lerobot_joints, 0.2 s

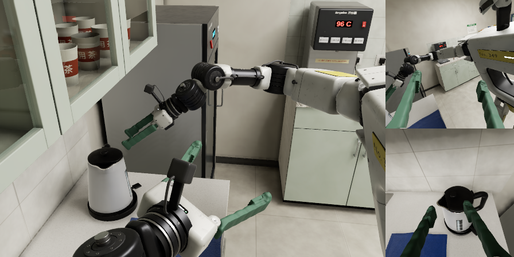R joints 96 57 -71 97 -47 -26 -78, 752 -369 299, 80 16 -58, 21 -98 2, 63. L joints 81 43 -33 107 -60 55 -131, 410 106 511, -42 -91 -7, -84 41 -36, 124. Torso joints 544. Camera 391 569 831, 14 -88 -45, -99 -16 -1
{"right_j1.pos": 95.6, "right_j2.pos": 57.0, "right_j3.pos": -70.7, "right_j4.pos": 97.2, "right_j5.pos": -47.5, "right_j6.pos": -25.6, "right_j7.pos": -78.3, "right_grip.pos": 51, "left_j1.pos": 81.2, "left_j2.pos": 43.3, "left_j3.pos": -33.5, "left_j4.pos": 107.4, "left_j5.pos": -59.6, "left_j6.pos": 55.5, "left_j7.pos": -130.7, "left_grip.pos": 100, "t1.pos": 543.9}

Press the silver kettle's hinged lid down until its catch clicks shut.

{"right_j1.pos": 94.9, "right_j2.pos": 62.1, "right_j3.pos": -69.2, "right_j4.pos": 105.8, "right_j5.pos": -50.3, "right_j6.pos": -26.4, "right_j7.pos": -73.4, "right_grip.pos": 83, "left_j1.pos": 81.2, "left_j2.pos": 43.3, "left_j3.pos": -33.5, "left_j4.pos": 107.4, "left_j5.pos": -59.7, "left_j6.pos": 55.5, "left_j7.pos": -130.7, "left_grip.pos": 100, "t1.pos": 544.0}
